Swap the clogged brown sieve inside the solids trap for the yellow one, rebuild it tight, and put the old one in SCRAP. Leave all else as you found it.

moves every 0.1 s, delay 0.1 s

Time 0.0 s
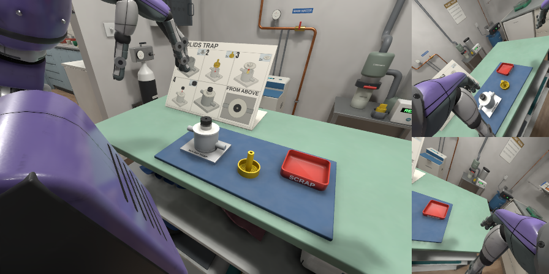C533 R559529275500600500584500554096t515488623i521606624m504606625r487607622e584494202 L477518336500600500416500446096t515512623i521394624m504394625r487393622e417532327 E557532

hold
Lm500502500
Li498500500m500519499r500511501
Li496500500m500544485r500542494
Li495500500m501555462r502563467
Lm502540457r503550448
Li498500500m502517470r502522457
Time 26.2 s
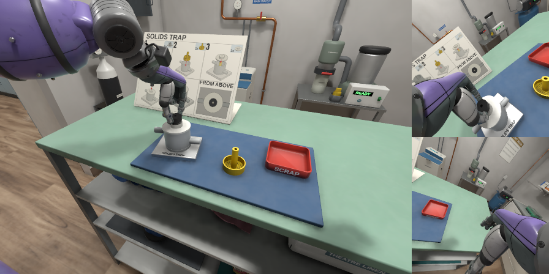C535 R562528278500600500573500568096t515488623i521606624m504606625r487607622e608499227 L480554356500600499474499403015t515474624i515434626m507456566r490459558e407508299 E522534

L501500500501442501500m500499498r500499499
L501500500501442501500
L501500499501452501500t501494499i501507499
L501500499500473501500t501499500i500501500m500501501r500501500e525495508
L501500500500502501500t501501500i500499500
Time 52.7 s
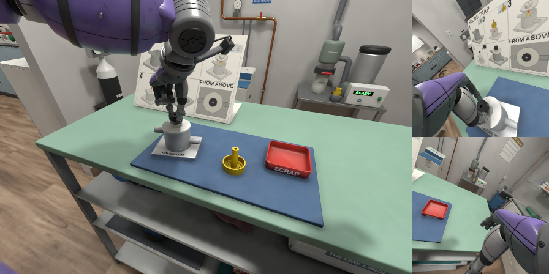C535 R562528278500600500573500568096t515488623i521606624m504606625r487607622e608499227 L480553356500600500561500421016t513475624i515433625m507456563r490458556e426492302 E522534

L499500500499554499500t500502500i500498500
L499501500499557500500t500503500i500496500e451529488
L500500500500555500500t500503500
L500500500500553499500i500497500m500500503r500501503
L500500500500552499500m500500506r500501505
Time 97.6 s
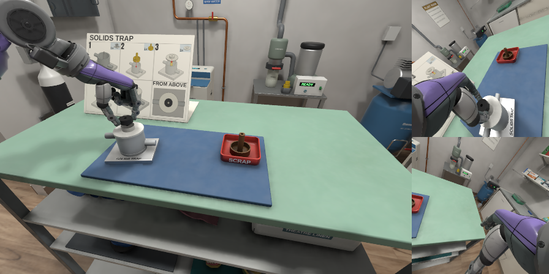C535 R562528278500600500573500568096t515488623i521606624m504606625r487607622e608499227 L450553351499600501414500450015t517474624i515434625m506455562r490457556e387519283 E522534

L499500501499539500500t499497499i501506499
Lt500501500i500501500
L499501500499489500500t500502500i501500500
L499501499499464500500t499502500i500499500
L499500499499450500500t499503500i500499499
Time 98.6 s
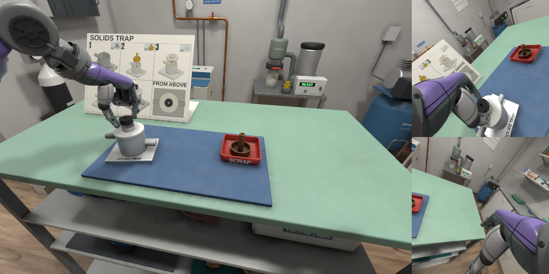C535 R562528278500600500573500568096t515488623i521606624m504606625r487607622e608499227 L450554351500600499464499407022t517478624i515428625m506455562r490457556e386519281 E522534

L500499500500442500500m500501508r500501505e525458517
L500500500500443501500m500500506r500501505
L501500501500443501500t499496500i500504500m500500505r500502506
L501500501501443500500
L501500500501453500500i500504500
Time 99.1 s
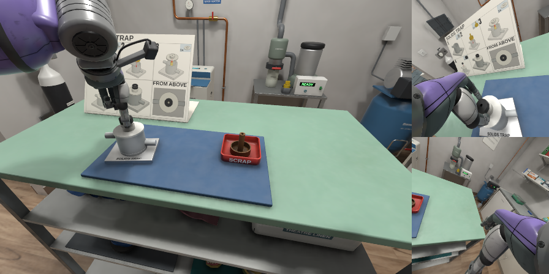C535 R562528278500600500573500568096t515488623i521606624m504606625r487607622e608499227 L450553351500600499563500422020t515477624i515429625m506457573r490460565e405497292 E522534

L500500500500475500500t500502500i500504500
L500500500i500504500
L500500500500502500500i500501500
L500500500500514500500t500496500i500503499r500500499
L500500500500534500500t501491499i501507498m500500498r500500497
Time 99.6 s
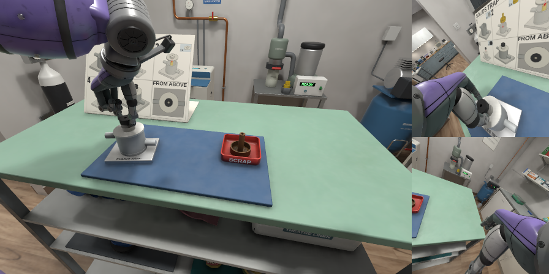C535 R562528278500600500573500568096t515488623i521606624m504606625r487607622e608499227 L450553351500600500583500444019t515478624i515432625m506457574r490460566e409495293 E522534

L500500499500550500500t501488498i501510497m500500497e456532480
L500500499500556500500t500492498i501509498m500500497r500500497
L500500500500556500500t500492498i501510498m500500497r500500497
L500500500500556500500m500500497r500500497
L500500500500556499500t500491498i502511497m500500497r500500497
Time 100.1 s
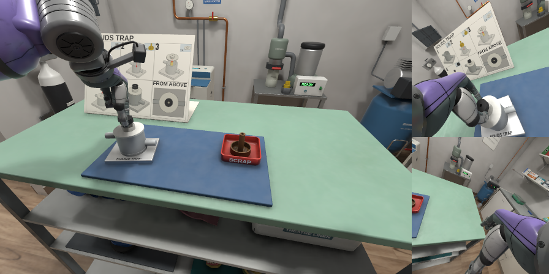C535 R562528278500600500573500568096t515488623i521606624m504606625r487607622e608499227 L450553351499600500506500400015t515474624i515433625m507456570r490460562e388515283 E522534

L500500500500555500500m500500497r500500497
L500500500500555500500
L500500499500553500500m500500497r500499498
L500500499500554500500
L500500500500554500500
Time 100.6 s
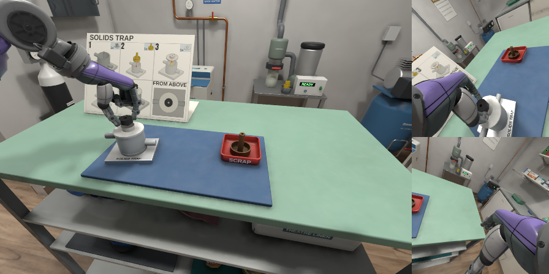C535 R562528278500600500573500568096t515488623i521606624m504606625r487607622e608499227 L450553351500600500421500439015t515474624i515433625m507456565r490459558e386520282 E522534

L500499500500550500500t501494499i501507499m500500499r500499499
L500499500501531499500t500498500i500502500m500500501r500501500
L500499500501507500500t499501500i500499500r500501501
L500500499500478501500t499501500
L500500499500457501500t499502500i500498500e480521480
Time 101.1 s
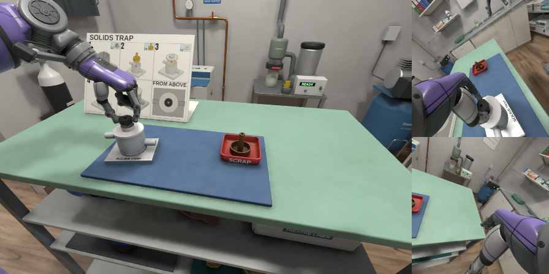C535 R562528278500600500573500568096t515488623i521606624m504606625r487607622e608499227 L450553351499600500401500486017t515475624i515431625m507456565r490460558e390515286 E522534

L500500499500449499500t500502500i500498500
L500500500500448499500t500502500
L501500500500448500500
L501500500500446500500
L500499501501445500500t500501500i500499500m500500502r500500502
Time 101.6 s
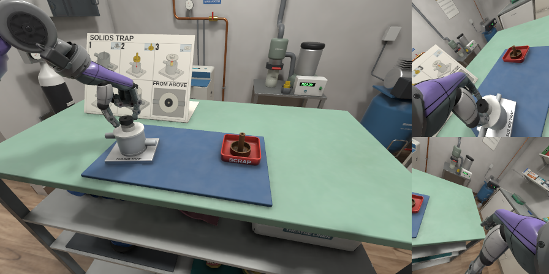C535 R562528278500600500573500568096t515488623i521606624m504606625r487607622e608499227 L450553351499600499452499412020t515477624i515429625m507456566r490460558e385521280 E522534

L500499501501443500500t500502500m500500505r500500505
L500500501500442500500i500498500m500500506r500500505e529454518
L500500500500442500500t500499500i500500501m500500507r500500506
L501500500500443500500t500496500i500504500
L501500501501443500500
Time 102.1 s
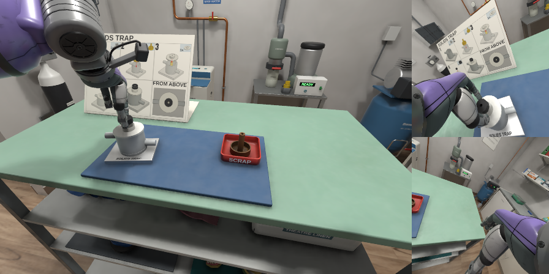C535 R562528278500600500573500568096t515488623i521606624m504606625r487607622e608499227 L450553351500600499550500413021t515478624i515428626m507457573r490460565e401499289 E522534

L501500501501459500500t500496501i500506500
L500500500500482500500t500497500i500505500
Lt500496500i500499500
Lt500498499i500503499
L500500500500501500500t500494499i500508499m500500499r500500499
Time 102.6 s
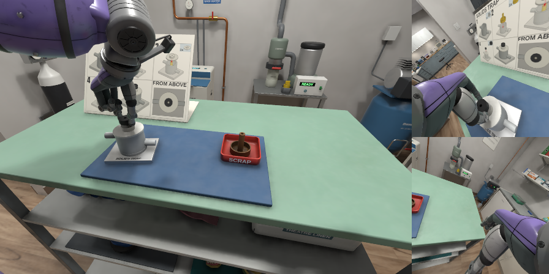C535 R562528278500600500573500568096t515488623i521606624m504606625r487607622e608499227 L450553351500600500584500446016t515474625i515431626m507457575r490460566e411493294 E522534

L500500500500517500500t500490498i501512498m500500497r500500497
L500500500500539500500t501488497i502513496
L500500500500552499500i502513496m500500497r500500497
L500500500500557500500m500500497r500500497
L500500500500558500500t500489497i502512497m500500497r500500497
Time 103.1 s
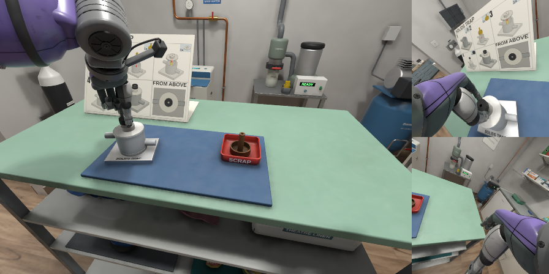C535 R562528278500600500573500568096t515488623i521606624m504606625r487607622e608499227 L450553351500600499543499410014t516473624i515433625m507456571r490460563e395504286 E522534

L500500499500558500500m500500497r500500497
L500500499500557500500
L500500500500556500500m500500497r500499497
L500500500500554500500
L500500500500555500500m500500497r500499498
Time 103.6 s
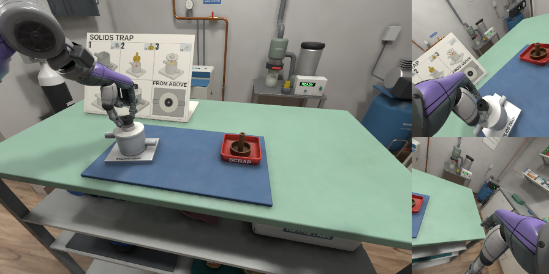C535 R562528278500600500573500568096t515488623i521606624m504606625r487607622e608499227 L450553351500600499445499417014t515473624i515433625m507456567r490459558e385521280 E522534

L500500500500555500500
L500500500500554500500m500499498r500499499e518483521
L500499500501545499500t500494499i501507499m500500499
L500500500501525499500t500499500i500501500m500500501r500500501
L500500499500499500500t499501500i500499500r500501501
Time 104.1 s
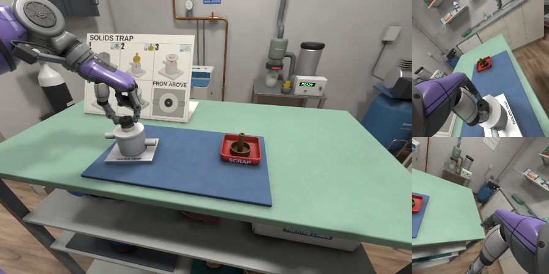C535 R562528278500600500573500568096t515488623i521606624m504606625r487607622e608499227 L450554351500600500401500489015t516474624i515433626m507456564r490458556e392515288 E522534

L500500499499471501500t499501500i500498500
L500500499500453501500t499502500i500498500
L500500499501448500500t500503500i500498500
L500500500501448500500t500504500i500496500m500501503r500501503
L500500501500448500500i500496499m500500506r500501505
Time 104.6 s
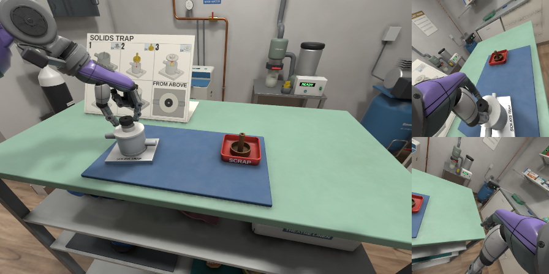C535 R562528278500600500573500568096t515488623i521606624m504606625r487607622e608499227 L450554351499600500426500432019t515477624i515429626m507456565r490459558e385522280 E522534

L501499500500446499500t500502500i500498499m499500506r500501506
L501499500500445499500m499500505r500500505
L500499500500443500500m500500503e522458514
L500500501500442500500m500500502r500500502
L501500501500442500500t500497500i500501500m500500502
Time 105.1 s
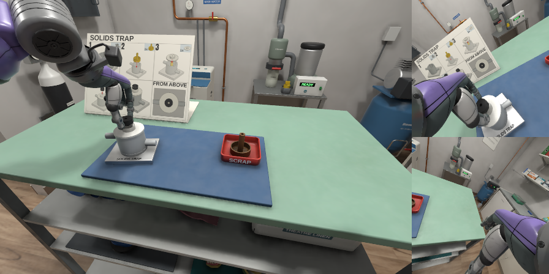C535 R562528278500600500573500568096t515488623i521606624m504606625r487607622e608499227 L450553351500600499517499401023t515479624i515426625m506457573r490460565e393506285 E522534

L500500500500442500500t500495500i500504500
L500500500501447500500
L500500500501465501500t500496500
L500500500500487500500t500496500i500503500
L500500500500499500500t500501500i500503500
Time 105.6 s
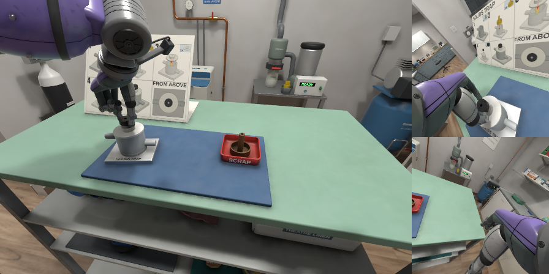C535 R562528278500600500573500568096t515488623i521606624m504606625r487607622e608499227 L450553351499600500584501446016t515474624i515430625m506457574r490460566e411492293 E522534

L500500500500507500500i500503500
L500500500500526500500i500504500
L500500500499545499500t500497500i500501500e458527482
L499500500500554499500t501492499i501505499m500500498r500500499
L500500500500555500500t500488497i501510497m500500497r500500497
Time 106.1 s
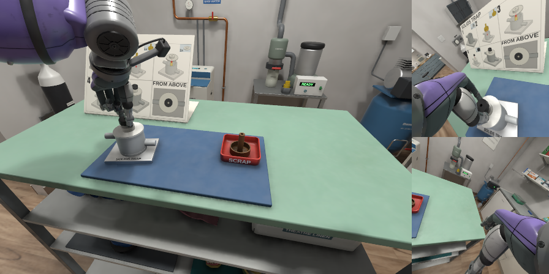C535 R562528278500600500573500568096t515488623i521606624m504606625r487607622e608499227 L450554351500600499553499415016t515475625i515431625m506457574r490460566e397502287 E522534

L501500500500557500500t500488497i501511497m500500497
L501500500500557500500m500500497r500500497
L500500500501555500500m500500497r500500497
L500500500501554500500t502490498m500500497
L500500500500554500500m500500497r500500497
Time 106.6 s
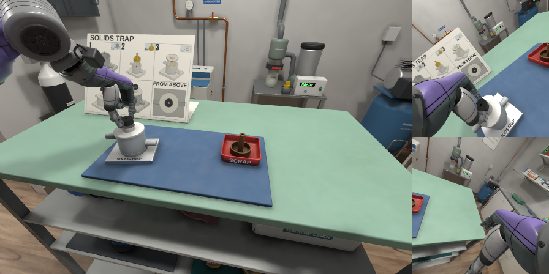C535 R562528278500600500573500568096t515488623i521606624m504606625r487607622e608499227 L450554351500600500456500410014t514473624i515432625m506457569r490460561e385522280 E522534

L500500500500555500500
L500500500500555500500m500500497r500499497
L500500499500554500500t501491498i502509498e520481522
L501500499500539500500t500496499i501504499m500500499r500500499
L501500499500517499500t500501500i500501500m500500502r500501502
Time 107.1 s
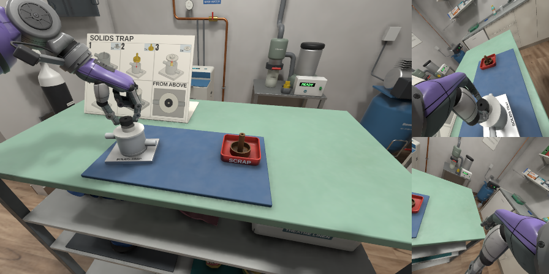C535 R562528278500600500573500568096t515488623i521606624m504606625r487607622e608499227 L450554351500600500401500484014t515473624i515432625m506457565r490459557e392515287 E522534

L500500499500489500500t500501500i500499500
L500500499500464501500t500501500i500498500
L500500499501450500500t500502500i500498500
L501500500501447500500t500504500i500497500
L501500500500448499500t500503500
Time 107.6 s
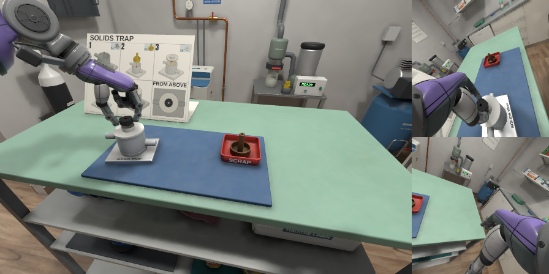C535 R562528278500600500573500568096t515488623i521606624m504606625r487607622e608499227 L450554351499600500418500442018t515476624i515429625m506457567r490460559e385521281 E522534

L501499500500447500500
L500499500500445500500t500502500m500500503r500500503
L500499501501444500500m500500505r500500505e516466510
L500500501501442500500m500500505r500500505
L500500501500442500500m500500504
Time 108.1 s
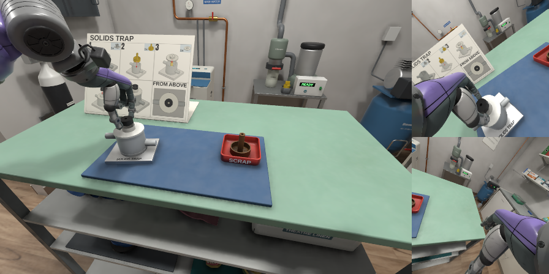C535 R562528278500600500573500568096t515488623i521606624m504606625r487607622e608499227 L450554351500600500503500400022t515479624i515427625m506457571r490460563e391509283 E522534

L501500501500443500500t500495500i500504500r500500502
L501500500501443500500
L501500500501451500500t500495500i500504500e543476521
L500500500500473500500t500499500i500504500
Lt500501500i500504500
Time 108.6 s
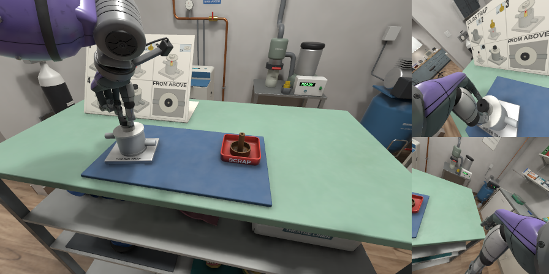C535 R562528278500600500573500568096t515488623i521606624m504606625r487607622e608499227 L450553351500600500583500444016t515475624i515430625m506457574r490460566e411492293 E522534

Li500505500
Lt500496499i500502499
L501500500500509500500t501492498i501506498m500499499r500499499
L500500500500530500500t501488497i501510497m500500497r500500497
L500500500500548499500t501489498
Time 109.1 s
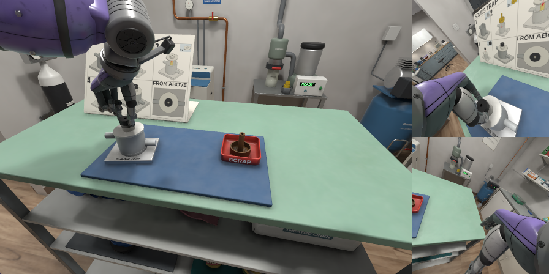C535 R562528278500600500573500568096t515488623i521606624m504606625r487607622e608499227 L450553351499600500579500438015t515474624i515432625m507456573r490460565e407494291 E522534

L500500500500557499500i502511498m500500497r500500497
L500500500500557500500m500500497r500500497
L500500500500556500500m500500497r500500497
L500500500500556500500m500500497r500500497
L500500500500556500500
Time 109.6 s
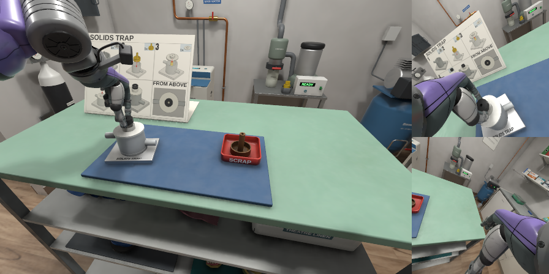C535 R562528278500600500573500568096t515488623i521606624m504606625r487607622e608499227 L450553351500600499489499401014t515473624i515433625m507457568r490460560e386516280 E522534

L500500499500554500500m500500497r500499497
L500500499500553500500
L500500500500553500500t501491498m500500497
L500500499500553500500m500499498r500499499
L501500499500551500500t501493498i501508498
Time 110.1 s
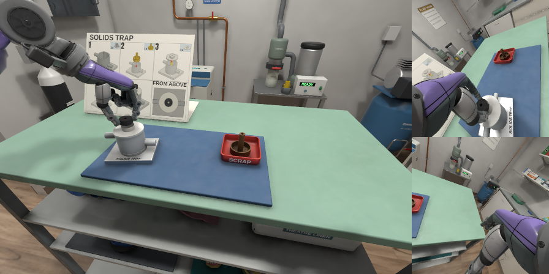C535 R562528278500600500573500568096t515488623i521606624m504606625r487607622e608499227 L450553351499600499412499453014t515473624i515432625m507457564r490459557e388517283 E522534

L501500499500535499500t500497499i500503499m500500501
L501500499500513499500t500501500i500499500r500501501
L500500499500484500500
L499500499500460501500t500501500i500498500e480519480
L500499499501449501500t500502500i500498500
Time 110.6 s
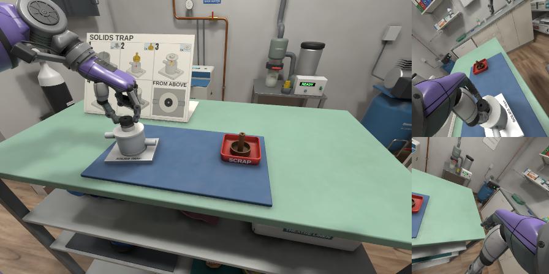C535 R562528278500600500573500568096t515488623i521606624m504606625r487607622e608499227 L450554351500600499404499473016t515474624i515431625m507456565r490459557e388516284 E522534

L500499500501448500500t500505500i500496500m500500501r500500501
L501500501500448499500i500496500m500501505r500501504
L501500501500446499500m500500506r500501506
L500500500500445500500i500499500m500500506r500501506e508479505
L500499500500444500500i500501500m500500505r500500504
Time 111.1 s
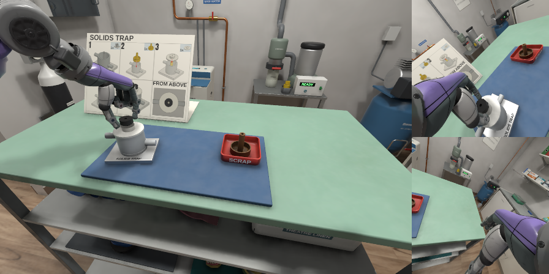C535 R562528278500600500573500568096t515488623i521606624m504606625r487607622e608499227 L450554351500600499466499406023t515479624i515425626m507457570r490460562e386517280 E522534

L500500501500442500500r500499503
L500500501501441500500
L501500501501442500500t500495500i500506500
L501499501500443500500t500496500
L501500500500455500500t500496500i500506500
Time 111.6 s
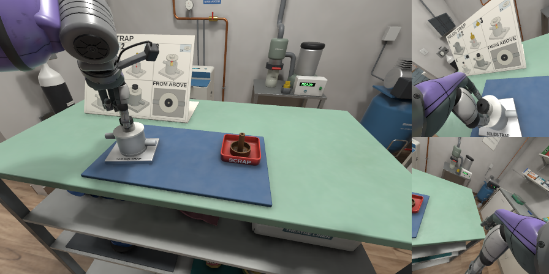C535 R562528278500600500573500568096t515488623i521606624m504606625r487607622e608499227 L450554351500600500564500423019t515477624i515429626m507457574r490459566e407493290 E522534

L501500500501476500500t500501500i500506500
L499500500500494500500t501500500i500502500
L499500500500502500500t501496499i501506498r500500499
L500500500500516500500t501491498i501509497m500500497r500500497
L500500500500536500500t501489498i502511497
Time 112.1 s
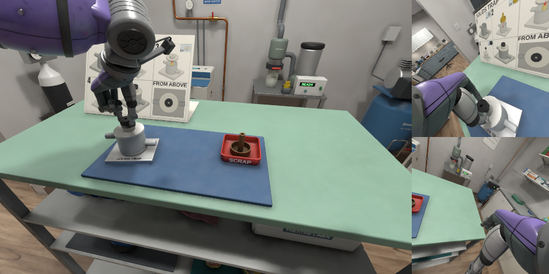C535 R562528278500600500573500568096t515488623i521606624m504606625r487607622e608499227 L450554351500600500582500443015t515475624i515434625m507457574r490459565e410491292 E522534

L500499500500551500500m500500497r500500497
L500499499500556500500t500490498i502511497m500500497r500500497
L500500500500557500500m500500497e455554480
L501500500500556500500i501512497m500500497r500500497
L500499499500555500500t500491498m500500497
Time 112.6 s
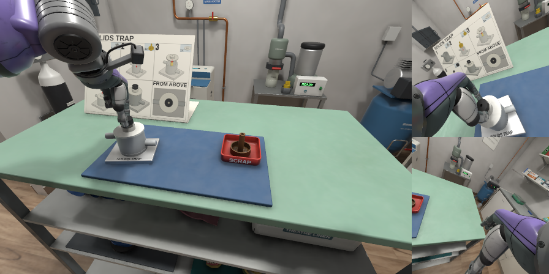C535 R562528278500600500573500568096t515488623i521606624m504606625r487607622e608499227 L450554351500600500503500400013t516474624i516434625m507457568r490459561e388513281 E522534

L500500499500554500500m500500497r500499497
L500500500500554500500
L500500500500553500500m500499498r500499498
L499500499500551500500
L499500499500552500500m500499498r500499499
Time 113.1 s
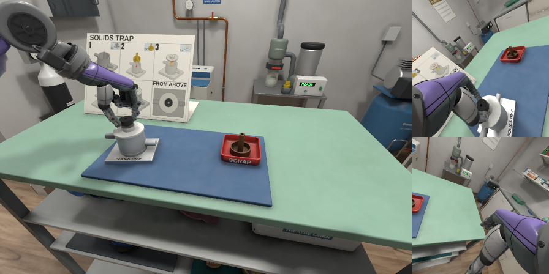C535 R562528278500600500573500568096t515488623i521606624m504606625r487607622e608499227 L450554351500600500420500440014t516473624i515433625m507456564r490458557e386519281 E522534

L500500500500550500500t500494499i502509498
L500500500500531500500t500499500i501503500m500500501
L500500499500507500500t500501500i500499500r500501501
L499500499500478501500t500501500
L499500499500457501500t500502500i500498500
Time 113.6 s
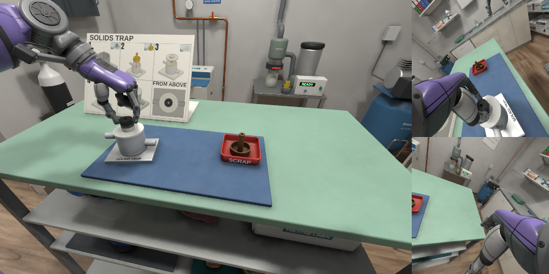C535 R562528278500600500573500568096t515488623i521606624m504606625r487607622e608499227 L450554351500600500401500486016t516474624i515432626m507456564r490458557e390514285 E522534

L500500499500449500500t500503500i500498500e481522480
L501500500500448499500t500504500i500496499m500501502r500500502
L500500501500447499500m500501505r500501505
L500499501500448500500m499500506r500501506
L500499500500447500500t499502500m499500506r500501505e510474505
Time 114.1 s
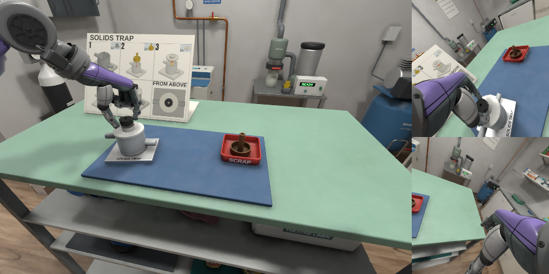C535 R562528278500600500573500568096t515488623i521606624m504606625r487607622e608499227 L450554351500600499452499412022t516478624i515427625m507457568r490459561e385519279 E522534

L501500500500445500500m500500504r500500504
L500500501501443500500
L500500501501442500500t500499500i500499500m500500502
L501500500500443500500t500495500i500504500
L501500500500444500500i500504500
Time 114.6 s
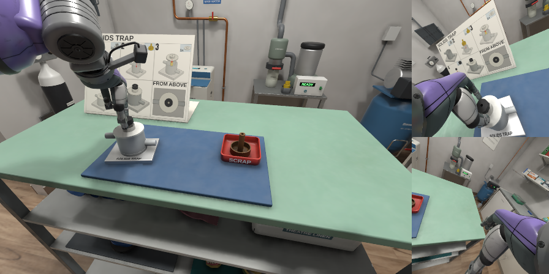C535 R562528278500600500573500568096t515488623i521606624m504606625r487607622e608499227 L450554351500600500548500412023t515479624i515426625m506457574r490459566e402495287 E522534

L501500500500456500500t500496500e540481520
L501500501500480500500t500496500i500503500
L499500500500495500500i500503500
Lt500499500i500503500
L500500500t500501500i500503500
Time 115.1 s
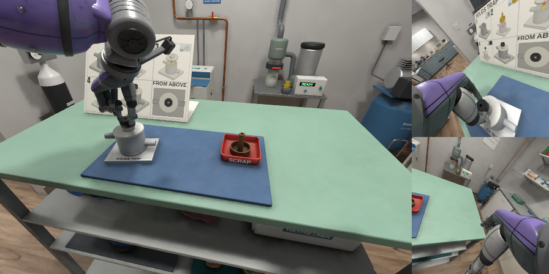C535 R562528278500600500573500568096t515488623i521606624m504606625r487607622e608499227 L450554351500600500584500446015t515474624i515431625m506457574r490459566e413490292 E522534

L500500501500502500500i500503500
L500500500500519500500t500498500i500499500
L499500500500540500500t500493499i500504499m500499499r500500499
L499500500500553499500t500489498i501508498m500500497r500500497
L500500500500556499500t499488497i501511497
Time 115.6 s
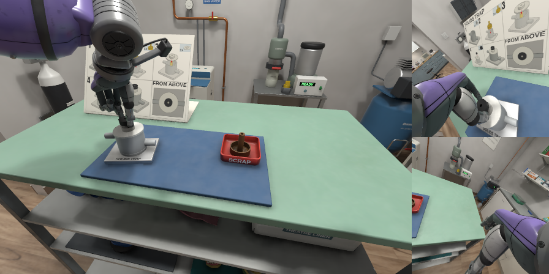C535 R562528278500600500573500568096t515488623i521606624m504606625r487607622e608499227 L450554351500600500558500419015t516474625i515432625m506457573r490459565e400497287 E522534

L500500500500557500500m500500497r500500497
L500500500500558500500t499489497i501511498m500500497r500500497
L500500500501556500500m500500497
L499500500501553499500m500500497r500500497
L499500500500552500500
